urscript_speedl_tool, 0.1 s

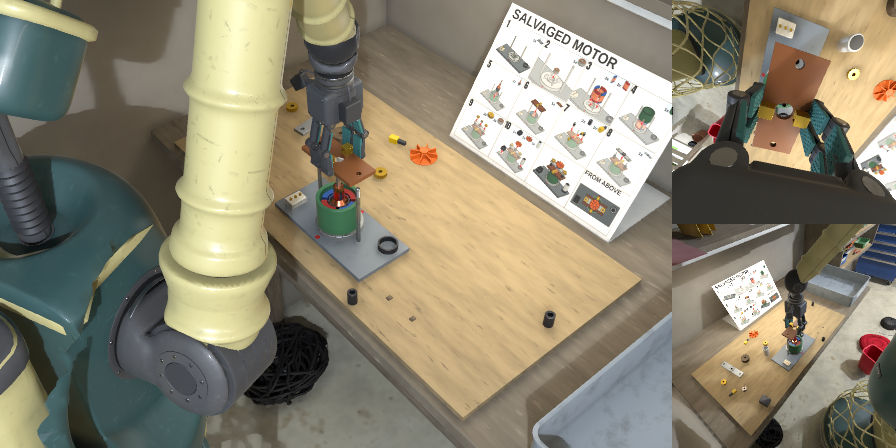R -23 871 1065, 1 100 -1, 78 0 63, 58. Base. Camera 1068, -2 70 71, 100 3 0

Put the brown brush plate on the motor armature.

speedl(in_tool([0.011, -0.001, 0.018, 0.00, 0.00, 0.00]), a=5)
rq_move(146)
set_base([0.000, 0.000, 0.00])
